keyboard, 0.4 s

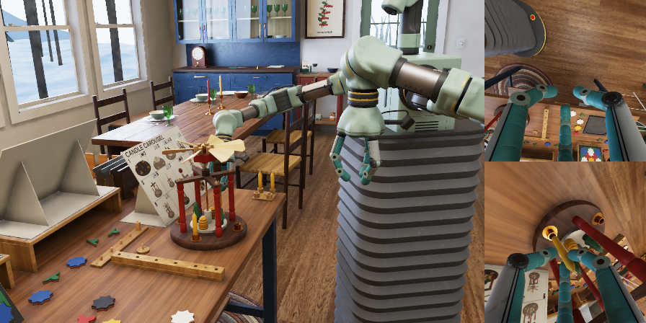R -96 546 1451, -10 87 -48, -16 -49 -86, 18, tips 0 -23 147, 12 7 148, -13 7 148. L 236 313 877, -1 100 0, 36 1 -93, 30, tips 0 23 147, 20 -11 146, -20 -11 147. Base. Camera 672, -1 30 95, 100 3 0

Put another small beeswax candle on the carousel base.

R> a1 f2 w1 x15
